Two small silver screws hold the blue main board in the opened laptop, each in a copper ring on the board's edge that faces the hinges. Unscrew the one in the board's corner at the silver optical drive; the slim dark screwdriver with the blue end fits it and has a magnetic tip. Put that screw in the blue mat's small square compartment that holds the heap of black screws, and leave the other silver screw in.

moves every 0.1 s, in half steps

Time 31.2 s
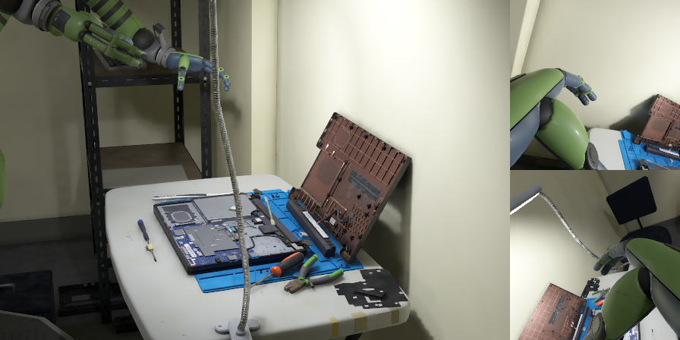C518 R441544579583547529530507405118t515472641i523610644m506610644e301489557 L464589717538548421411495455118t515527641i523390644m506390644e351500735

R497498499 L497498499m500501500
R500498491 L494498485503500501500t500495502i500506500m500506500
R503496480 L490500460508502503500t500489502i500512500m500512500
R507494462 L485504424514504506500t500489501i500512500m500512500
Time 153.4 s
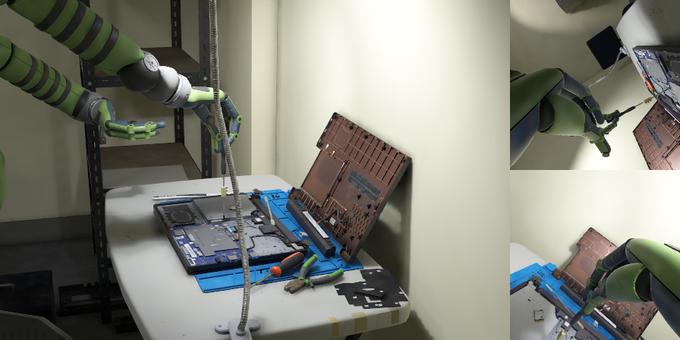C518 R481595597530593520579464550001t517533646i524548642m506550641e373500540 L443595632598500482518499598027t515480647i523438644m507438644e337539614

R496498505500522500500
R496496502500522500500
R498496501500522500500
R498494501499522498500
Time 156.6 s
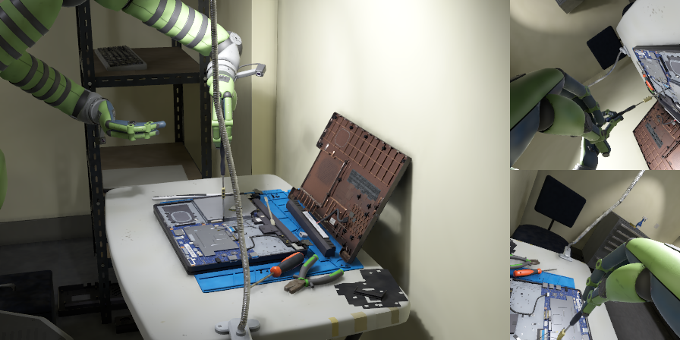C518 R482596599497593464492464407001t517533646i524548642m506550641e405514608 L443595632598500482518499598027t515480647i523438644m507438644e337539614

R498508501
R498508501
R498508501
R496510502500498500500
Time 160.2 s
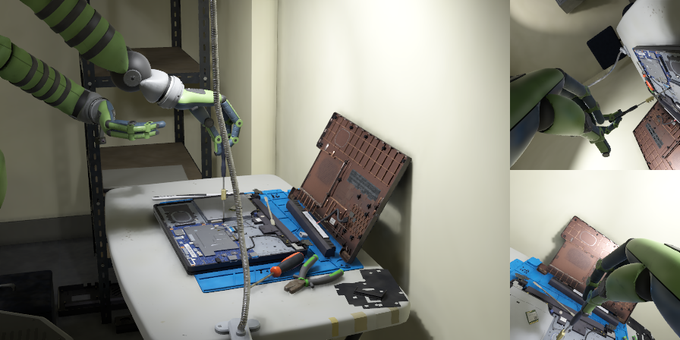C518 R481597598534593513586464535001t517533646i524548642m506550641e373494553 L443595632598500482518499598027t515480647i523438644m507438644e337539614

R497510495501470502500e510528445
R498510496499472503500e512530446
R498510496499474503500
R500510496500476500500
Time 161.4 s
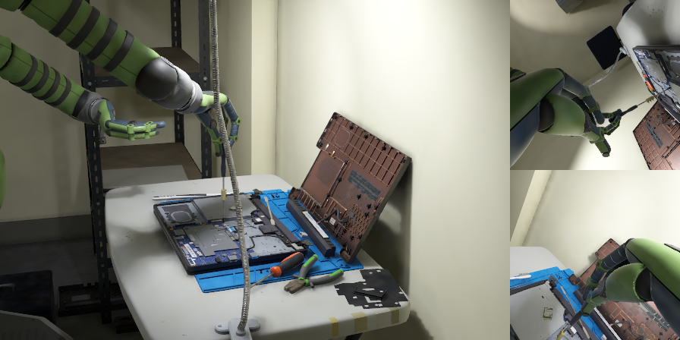C518 R481597597523593528559464572001t517533646i524548642m506550641e379503540 L443595632598500482518499598027t515480647i523438644m507438644e337539614

R500510496499464503500
R498510496499478503500
hold
R497508499500496500500
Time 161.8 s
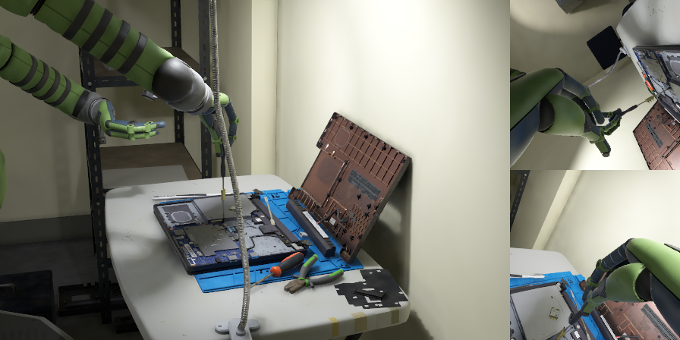C518 R481597597518593531548464580001t517533646i524548642m506550641e383506540 L443595632598500482518499598027t515480647i523438644m507438644e337539614

hold
hold
hold
R497504499
R497500499
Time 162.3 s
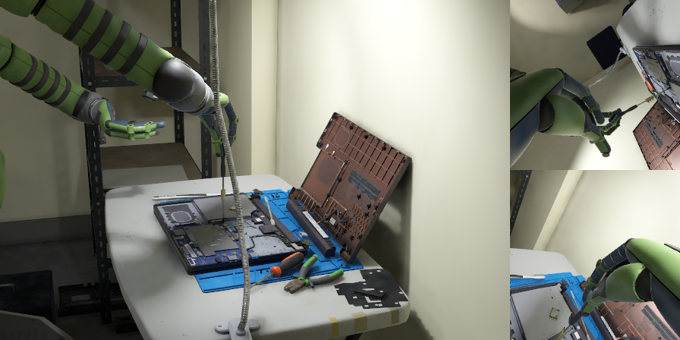C518 R481597597518593532547464580001t517533646i524548642m506550641e383506540 L443595632598500482518499598027t515480647i523438644m507438644e337539614

R497494499
R498490501498504501500
R497488504500522500500
R494486505500544500500
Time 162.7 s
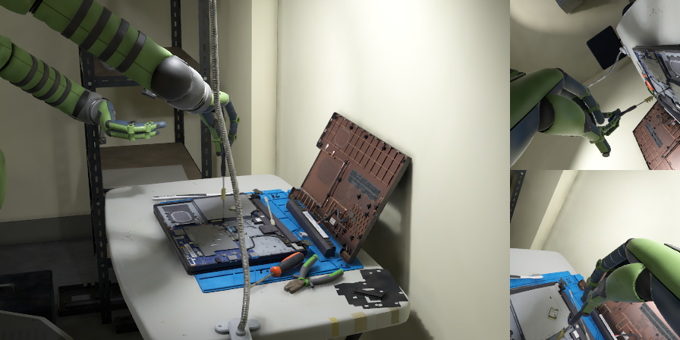C518 R482596597519593530552464578001t517533647i524548642m506550641e382505540 L443595632598500482518499598027t515480647i523438644m507438644e337539614

R492488506499562498500e447470498
R491492505499560498500e454480490
R492498502498546501500e468492485
R492498502498532501500e480496488
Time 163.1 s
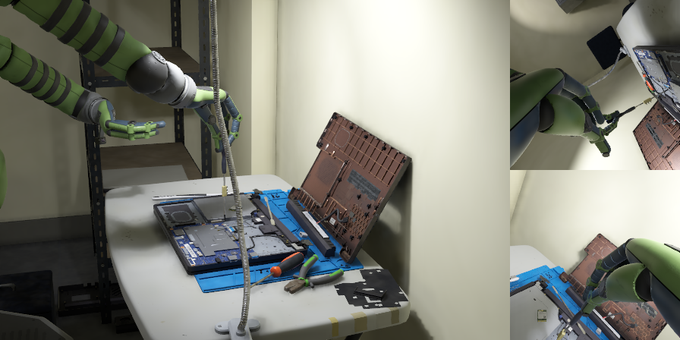C518 R481595597528593524571464560001t517533647i524548642m506550641e375501540 L443595632598500482518499598027t515480647i523438644m507438644e337539614

R495498503500524500500e488498495
R493500504500522500500
R494502505500520500500
R493500504498520501500
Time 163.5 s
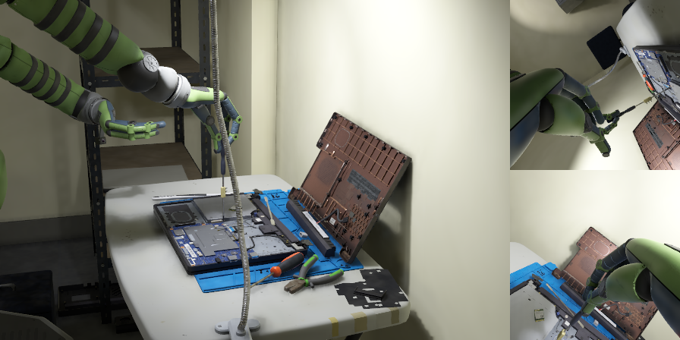C518 R481596597530593520579464549001t517533647i524548642m506550641e373500540 L443595632598500482518499598027t515480647i523438644m507438644e337539614

R496498505500520500500
R497496504500522500500
R498496501500522500500
R498494501499522498500
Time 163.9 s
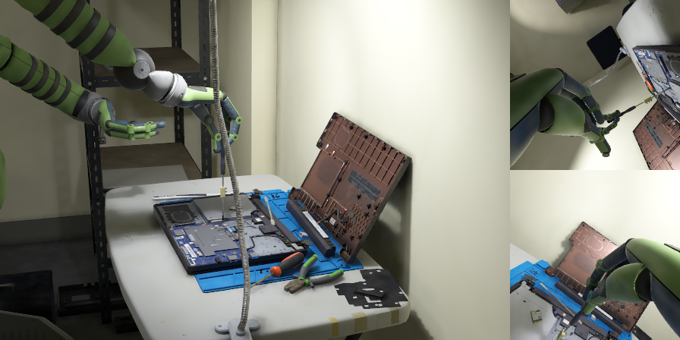C518 R481596597532593517584464541001t517533647i524548642m506550641e372496548 L443595632598500482518499598027t515480647i523438644m507438644e337539614

R496494502499524498500
R497496504499528498500e494482541
R497496504500532500500
R497498504498534501500
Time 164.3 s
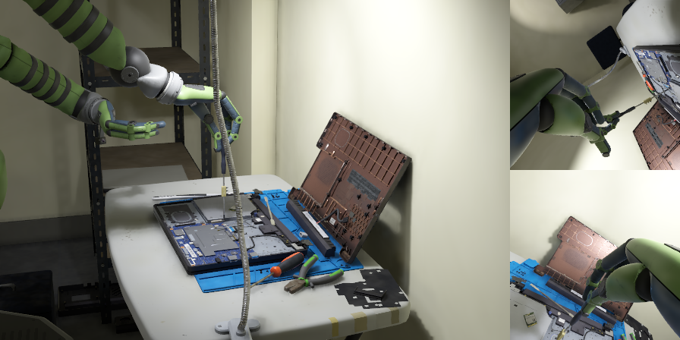C518 R481595598534593511589464527001t517533647i524548642m506550641e371492555 L443595632598500482518499598027t515480647i523438644m507438644e337539614

R497498504498536501500
R496498505498536501500
R496498505500536500500
R496498505500540500500
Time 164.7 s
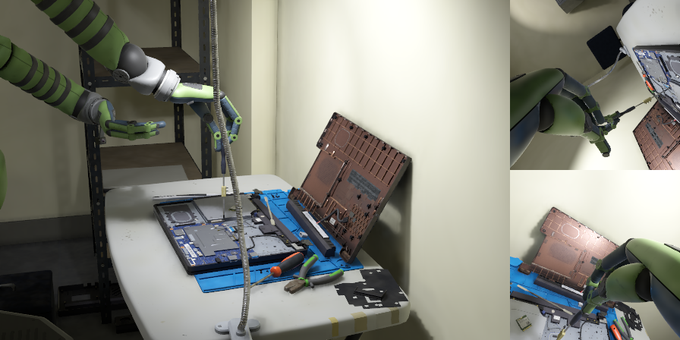C518 R481595598536593505593464509001t517533647i524548642m506550641e371490562 L443595632598500482518499598027t515480647i523438644m507438644e337539614

R498498505500550500500
R499498507498562501500
R497498508498570501500
R498498510498584501500e544508581
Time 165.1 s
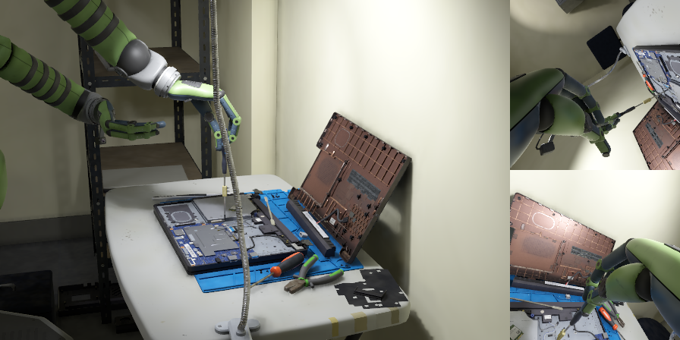C518 R481595598535593493591464479001t517533647i524548642m506550641e373489571 L443595632598500482518499598027t515480647i523438644m507438644e337539614

R499498512498598501500
R502498512498612501500
R503500514498618501500
R505500513498622501500
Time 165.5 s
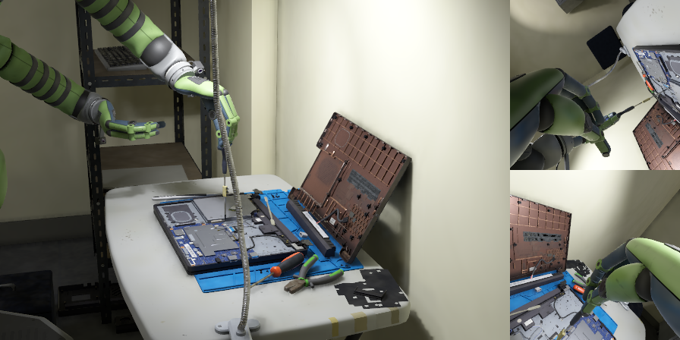C518 R482595598525593474563464431001t517533647i524548642m506550641e383493587 L443595632598500482518499598027t515480647i523438644m507438644e337539614

R505500513498622501500
R508500511498624501500
R509500509498620501500
R506500508500592500500
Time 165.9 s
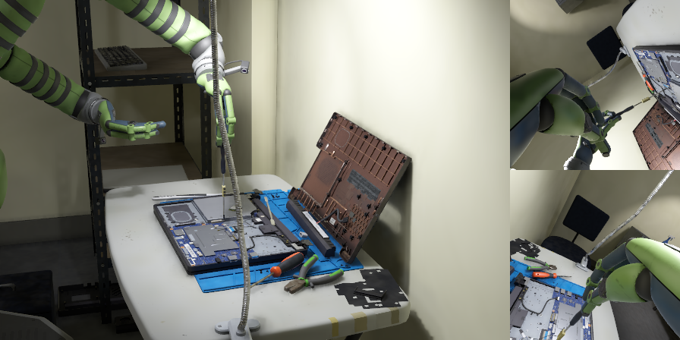C518 R482595599503593464507464407001t517533647i524548642m506550641e398506604 L443595632598500482518499598027t515480647i523438644m507438644e337539614

R503500505500556500500
hold
hold
hold
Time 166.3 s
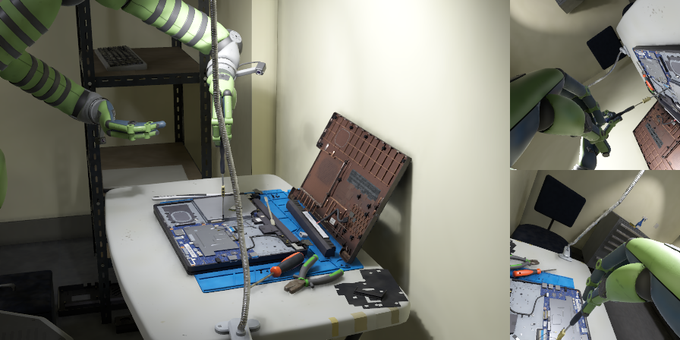C518 R482595599497593465492464407001t517533647i524548642m506550641e404514608 L443595632598500482518499598027t515480647i523438644m507438644e337539614

hold
R498502501
R498506501
R498508501
R498508501
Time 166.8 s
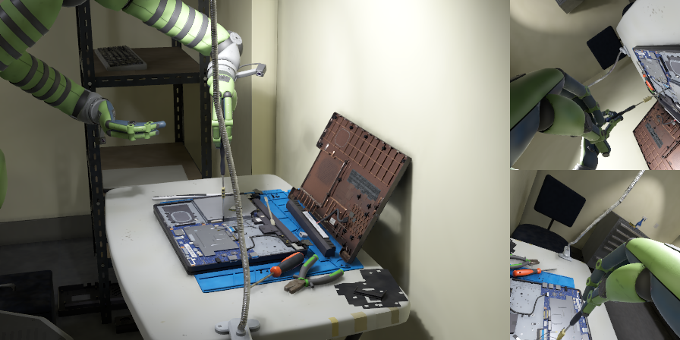C518 R482596599497593464492464407001t517533647i524548642m506550641e405514608 L443595632598500482518499598027t515480647i523438644m507438644e337539614

R498508501
R498510501
R498510501
R496510502500498500500
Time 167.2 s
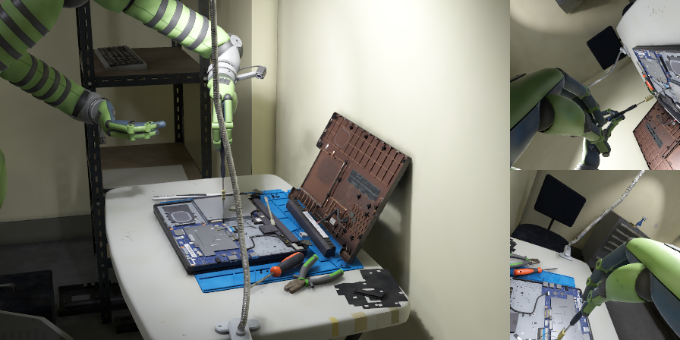C518 R482597599497593464492464407001t517533646i524548642m506550641e405515608 L443595632598500482518499598027t515480647i523438644m507438644e337539614

R495510503500484500500
R494508501501468502500
R492508502501456502500
R491508500501450502500
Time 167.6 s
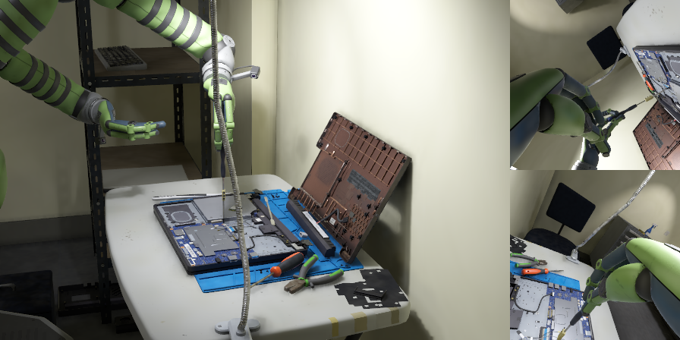C518 R482597599502593464504464407001t517533646i524548642m506550641e402511607 L443595632598500482518499598027t515480647i523438644m507438644e337539614

R491508500500448500500
R490508498500448500500
R490508498500448500500
R490508498501448502500
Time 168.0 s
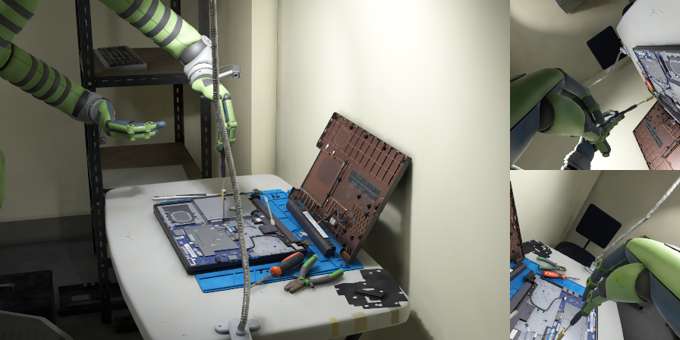C518 R482597599512593466529464411001t517533646i524548642m506550641e396504601 L443595632598500482518499598027t515480647i523438644m507438644e337539614

R490508498501448502500e458462463
R490508498501448502500
R489508497500448500500
R491508496500448500500
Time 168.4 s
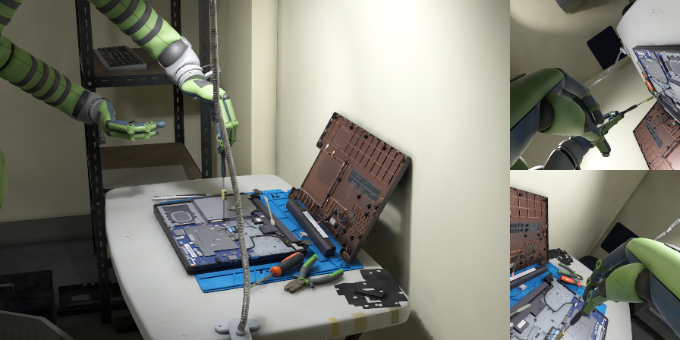C518 R482597599520593470553464423001t517533646i524548642m506550641e389498595 L443595632598500482518499598027t515480647i523438644m507438644e337539614

R491508496500448500500
R491508496501448502500
R491508496501446502500
R493508495501446502500
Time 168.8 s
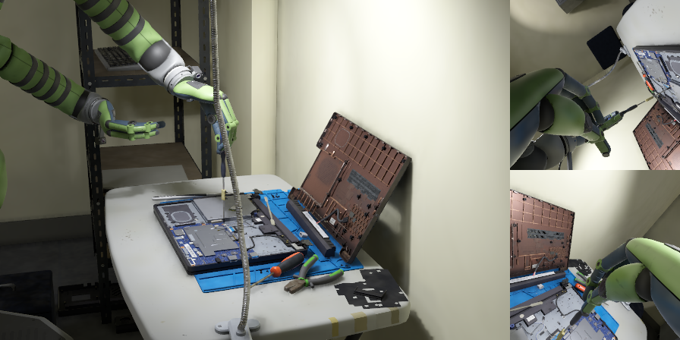C518 R481597599528593477572464441001t517533646i524548642m506550641e383493587 L443595632598500482518499598027t515480647i523438644m507438644e337539614

R493508495501446502500
R493508495500448500500
R494508492500448500500
R495508494500448500500
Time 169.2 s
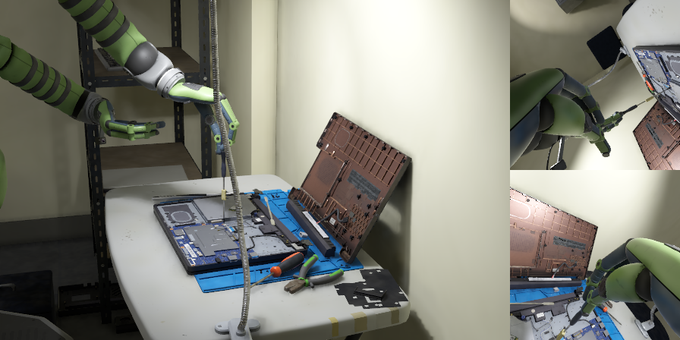C518 R481597598533593486586464464001t517533646i524548642m506550641e378491578 L443595632598500482518499598027t515480647i523438644m507438644e337539614

R494508492501448502500
R495508494501448502500
R495508494501448502500
R495508494501448502500
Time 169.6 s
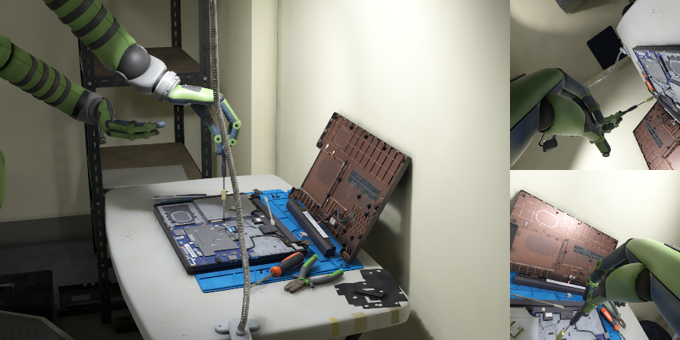C518 R481597598536593496593464489001t517533646i524548642m506550641e374490570 L443595632598500482518499598027t515480647i523438644m507438644e337539614

R495508494501448502500
R495508494500448500500
R495508494500450500500
R495508494500454500500
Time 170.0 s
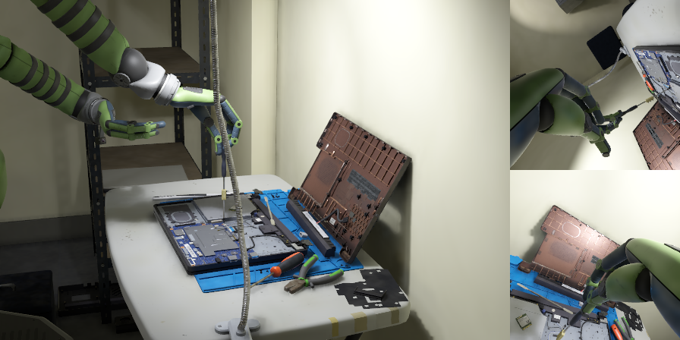C518 R481597598536593505592464512001t517533646i524548642m506550641e373491561 L443595632598500482518499598027t515480647i523438644m507438644e337539614

R495508496499458503500
R495510496499462503500
R497510495499466503500
R497510495501468502500
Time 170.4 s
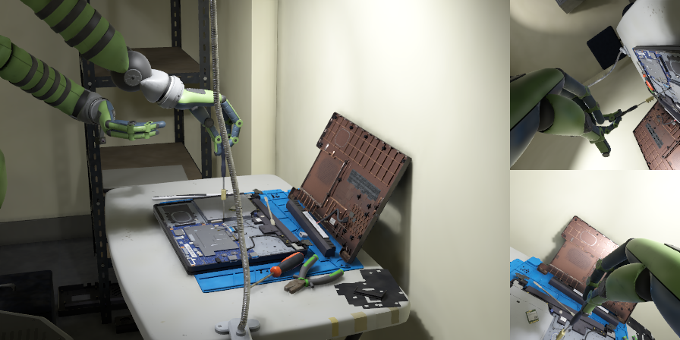C518 R481597597534593513587464533001t517533646i524548642m506550641e373494553 L443595632598500482518499598027t515480647i523438644m507438644e337539614

R498508496501470502500e512528444
R498510496501472502500e512530446
R498510496500474500500e512532446
R498508496500476500500
